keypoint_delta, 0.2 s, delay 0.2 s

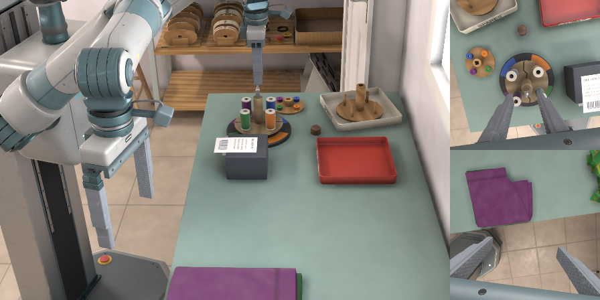R -197 666 872, 0 100 0, -36 0 -93, 128. L 51 847 1735, 0 100 1, -8 1 -100, 46. Base. Camera 1031, -3 53 85, 100 5 0

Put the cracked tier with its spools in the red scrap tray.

R500500501 L497501497500499498500500498 B500500500
